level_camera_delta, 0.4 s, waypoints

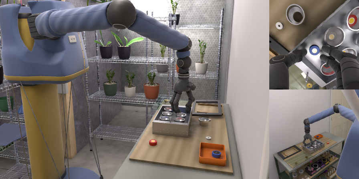R 258 472 1327, 0 100 0, -87 0 -49, 40, tips 0 -33 176, 15 31 178, -15 29 178. Base. Camera 551, 0 26 97, 100 1 0

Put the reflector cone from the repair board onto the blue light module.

R520438488500500500498t500502500i500499500m500500500 B500500500
